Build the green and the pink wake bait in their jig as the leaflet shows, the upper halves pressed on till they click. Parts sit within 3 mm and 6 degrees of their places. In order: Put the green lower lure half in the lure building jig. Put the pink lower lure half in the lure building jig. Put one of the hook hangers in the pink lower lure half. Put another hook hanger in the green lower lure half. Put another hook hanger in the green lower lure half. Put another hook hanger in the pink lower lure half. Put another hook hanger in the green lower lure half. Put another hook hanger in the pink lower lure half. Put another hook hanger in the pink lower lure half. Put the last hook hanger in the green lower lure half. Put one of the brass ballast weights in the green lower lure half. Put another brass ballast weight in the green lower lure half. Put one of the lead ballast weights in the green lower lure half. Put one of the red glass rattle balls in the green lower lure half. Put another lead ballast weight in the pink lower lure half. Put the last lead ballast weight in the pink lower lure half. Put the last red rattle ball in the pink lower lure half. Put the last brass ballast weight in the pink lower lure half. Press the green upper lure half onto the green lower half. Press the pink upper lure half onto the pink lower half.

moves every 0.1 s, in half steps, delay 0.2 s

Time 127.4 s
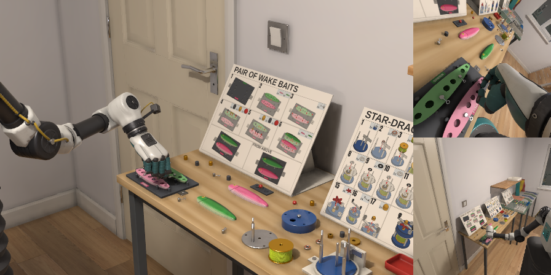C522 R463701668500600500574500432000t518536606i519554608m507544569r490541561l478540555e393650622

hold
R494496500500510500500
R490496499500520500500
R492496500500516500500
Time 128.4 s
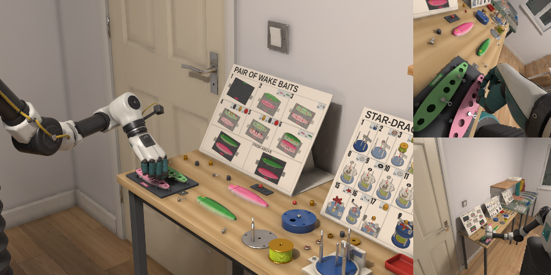C522 R462701668500600500566500425000t518536606i519554608m507544569r490541561l478540555e393648625

R496500500
R498502500
R498502498
R498502500
R498504500
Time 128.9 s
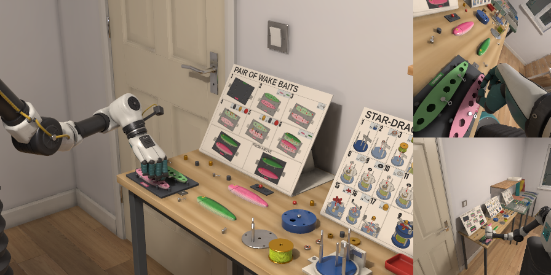C522 R461702668500600500566500425000t518536606i519554608m507544569r490541561l478540555e393648625

R498506500
hold
hold
hold
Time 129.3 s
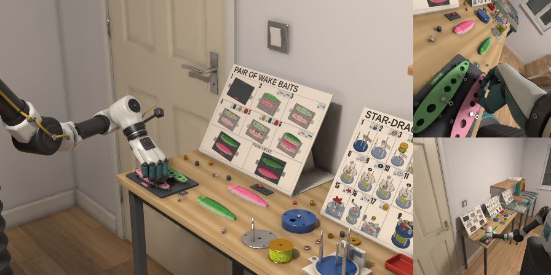C522 R462704668500600500566500425000t518536606i519554608m507544569r490541561l478540555e393648625

Ri500499500
Rt500499500i500499500
Rt500498500i500502500
Rt500495501i499505500
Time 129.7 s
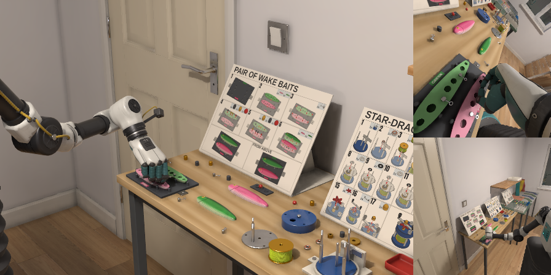C522 R462704668500600500566500425000t518536606i519554608m507544569r490541561l478540555e393648625

Rt500497500i499507500m500500501r500500501l500500501
Rm500500502r500500502l500500502
Rm500499503
Rm499499503r500500502l500500502
